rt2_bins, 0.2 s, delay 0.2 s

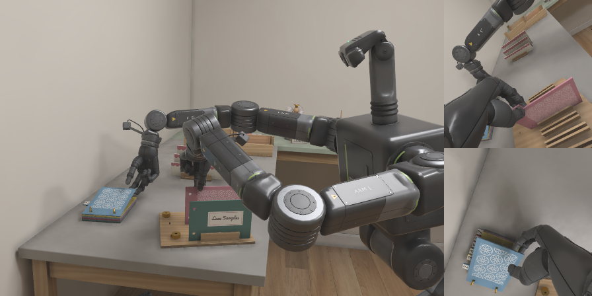R 727 -277 60, 44 73 -52, -21 -48 -85, 28, tips 15 26 124, 24 68 125, 6 69 125, -10 40 61, -21 39 55. L 528 -86 123, 0 -15 -99, -2 99 -15, 0, tips 15 -42 124, 25 -53 125, 7 -54 125, -10 -40 63, -21 -39 57. Base. Camera 633 942 477, -15 -96 -23, -99 15 4

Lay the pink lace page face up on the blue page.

0 123 121 149 126 125 129 181 128 128 128 128 128 128 128 128 128 128 128 129 128 128 129 128 128 146 128 128 128 255 128 128 128 128 128 128 128 128 128 128 128 126 128 128 128 128 128 128
